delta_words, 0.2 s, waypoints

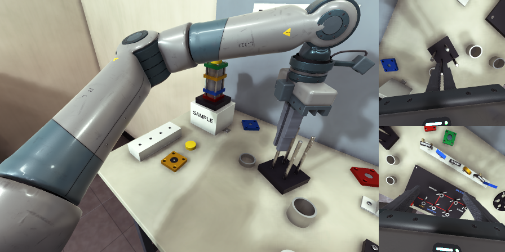R 465 157 53, 0 100 0, 92 0 -39, 128. L 223 290 342, 0 100 0, -1 0 -100, 8. Base. Head 23 35. Camera 397, 0 57 82, 100 0 0

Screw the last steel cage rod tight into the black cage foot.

R right 0 tipaway 0 L down 1 ccw 32 open 9 B500500500
